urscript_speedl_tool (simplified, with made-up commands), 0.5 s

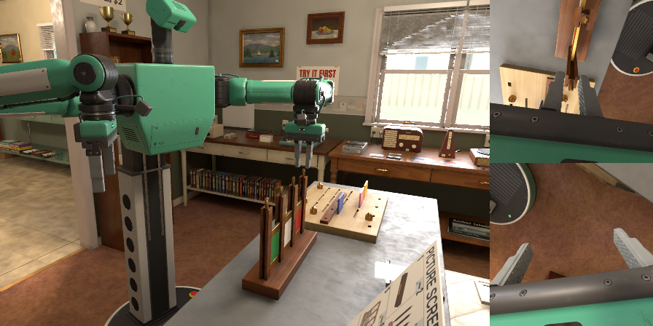R -289 207 671, 0 100 0, 20 0 -98, 110. L 178 255 982, 0 100 0, -89 0 45, 20. Base. Camera 527, 0 25 97, 100 -1 0

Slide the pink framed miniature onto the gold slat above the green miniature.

right: speedl(in_tool([0.000, 0.000, 0.000, 0.00, 0.00, 0.00]), a=5)
right: rq_move(0)
left: speedl(in_tool([-0.183, -0.064, 0.020, 0.00, 0.00, 0.00]), a=5)
left: rq_move(209)
set_base([0.000, 0.000, 0.000])
